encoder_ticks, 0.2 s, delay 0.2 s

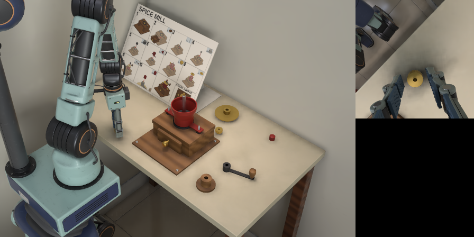R joints -15 22 18 135 -17 25 77, 316 170 29, 0 -1 -100, 49 87 0, 42. Torso joints 319. Base. Camera -498 -915 1240, 54 52 -66, 70 -72 0
1880,2301,2250,3587,1854,2328,2919,42,319,0,0,2048

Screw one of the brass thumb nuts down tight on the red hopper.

1877,2303,2247,3586,1854,2325,2924,2,319,0,0,2048
